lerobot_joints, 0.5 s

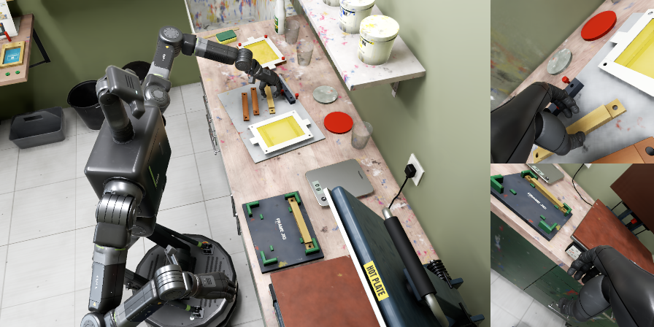R joints -11 52 38 135 76 -95 -2, 298 -360 143, 0 0 -100, 91 42 0, 39, tips 15 20 124, 21 74 125, 4 74 125, -12 74 122, -27 76 109. L joints 57 96 -75 94 80 -35 19, 395 587 50, 1 0 -100, -98 -22 -1, 30, tips 15 -24 125, 24 -69 125, 7 -69 125, -10 -41 66, -21 -39 59. Torso joints 361. Base. Camera 492 -830 1383, -10 61 -79, 99 10 -5
{"right_j1.pos": -10.6, "right_j2.pos": 51.9, "right_j3.pos": 38.4, "right_j4.pos": 135.1, "right_j5.pos": 76.5, "right_j6.pos": -94.5, "right_j7.pos": -1.7, "right_grip.pos": 40, "right_thumb_x.pos": 15.2, "right_thumb_y.pos": 19.8, "right_thumb_z.pos": 124.1, "right_index_x.pos": 21.0, "right_index_y.pos": 73.6, "right_index_z.pos": 125.1, "right_middle_x.pos": 4.1, "right_middle_y.pos": 73.7, "right_middle_z.pos": 125.1, "right_ring_x.pos": -12.4, "right_ring_y.pos": 74.2, "right_ring_z.pos": 121.7, "right_little_x.pos": -27.5, "right_little_y.pos": 76.4, "right_little_z.pos": 109.2, "left_j1.pos": 56.5, "left_j2.pos": 95.5, "left_j3.pos": -75.3, "left_j4.pos": 94.0, "left_j5.pos": 80.0, "left_j6.pos": -34.7, "left_j7.pos": 18.7, "left_grip.pos": 31, "left_thumb_x.pos": 15.3, "left_thumb_y.pos": -24.0, "left_thumb_z.pos": 124.6, "left_index_x.pos": 23.7, "left_index_y.pos": -69.2, "left_index_z.pos": 125.4, "left_middle_x.pos": 6.7, "left_middle_y.pos": -69.3, "left_middle_z.pos": 125.2, "left_ring_x.pos": -9.7, "left_ring_y.pos": -40.6, "left_ring_z.pos": 65.7, "left_little_x.pos": -21.0, "left_little_y.pos": -39.4, "left_little_z.pos": 59.4, "t1.pos": 361.4, "forward.pos": 0.0, "left.pos": 0.0, "turn_left.pos": 0.0}

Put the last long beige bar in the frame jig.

{"right_j1.pos": -10.6, "right_j2.pos": 51.8, "right_j3.pos": 38.5, "right_j4.pos": 135.1, "right_j5.pos": 76.5, "right_j6.pos": -94.5, "right_j7.pos": -1.7, "right_grip.pos": 41, "right_thumb_x.pos": 15.4, "right_thumb_y.pos": 19.7, "right_thumb_z.pos": 124.2, "right_index_x.pos": 20.9, "right_index_y.pos": 74.3, "right_index_z.pos": 125.4, "right_middle_x.pos": 4.1, "right_middle_y.pos": 73.7, "right_middle_z.pos": 125.1, "right_ring_x.pos": -12.4, "right_ring_y.pos": 74.0, "right_ring_z.pos": 121.7, "right_little_x.pos": -27.4, "right_little_y.pos": 76.2, "right_little_z.pos": 109.2, "left_j1.pos": 54.8, "left_j2.pos": 94.2, "left_j3.pos": -76.8, "left_j4.pos": 92.7, "left_j5.pos": 79.8, "left_j6.pos": -31.8, "left_j7.pos": 18.5, "left_grip.pos": 31, "left_thumb_x.pos": 15.4, "left_thumb_y.pos": -24.1, "left_thumb_z.pos": 124.6, "left_index_x.pos": 23.4, "left_index_y.pos": -68.8, "left_index_z.pos": 124.9, "left_middle_x.pos": 6.6, "left_middle_y.pos": -69.3, "left_middle_z.pos": 125.9, "left_ring_x.pos": -9.8, "left_ring_y.pos": -40.6, "left_ring_z.pos": 65.2, "left_little_x.pos": -20.7, "left_little_y.pos": -39.4, "left_little_z.pos": 59.3, "t1.pos": 361.4, "forward.pos": 0.0, "left.pos": 0.0, "turn_left.pos": 0.0}
